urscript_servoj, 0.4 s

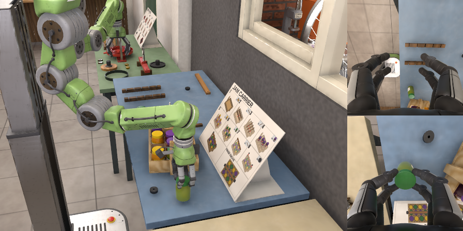R joints 32 -18 52 70 132 131 11, 402 -394 92, 0 0 -100, 0 100 0, 28, tips 19 -21 146, 18 22 146, -18 22 146, -18 -21 146. L joints 60 -12 82 45 115 153 -125, 296 567 239, 0 0 -100, 100 0 0, 66, tips 19 41 147, 18 -41 146, -18 -41 146, -18 41 147. Torso joints 797. Base. Camera 157 -1266 841, 21 85 -48, 97 -24 -1
servoj([0.5511, -0.3171, 0.9069, 1.2280, 2.3109, 2.2876, 0.1864]) # right
rq_move(199) # right
set_thumb([0.019, -0.021, 0.146]) # right
set_index([0.018, 0.022, 0.146]) # right
set_middle([-0.018, 0.022, 0.146]) # right
set_ring([-0.018, -0.021, 0.146]) # right
servoj([1.0460, -0.2122, 1.4312, 0.7884, 2.0115, 2.6785, -2.1812]) # left
rq_move(122) # left
set_thumb([0.019, 0.041, 0.147]) # left
set_index([0.018, -0.041, 0.146]) # left
set_middle([-0.018, -0.041, 0.146]) # left
set_ring([-0.018, 0.041, 0.147]) # left
set_torso([0.797])
set_base([0.000, 0.000, 0.0000])

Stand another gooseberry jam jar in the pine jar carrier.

servoj([0.5523, -0.3291, 0.9525, 1.2254, 2.2717, 2.3452, 0.1463]) # right
rq_move(229) # right
set_thumb([0.019, -0.007, 0.141]) # right
set_index([0.018, 0.000, 0.138]) # right
set_middle([-0.018, 0.001, 0.138]) # right
set_ring([-0.018, 0.000, 0.138]) # right
servoj([1.0461, -0.2117, 1.4301, 0.7887, 2.0121, 2.6780, -2.1809]) # left
rq_move(121) # left
set_thumb([0.019, 0.041, 0.146]) # left
set_index([0.018, -0.042, 0.146]) # left
set_base([0.000, 0.000, 0.0001])
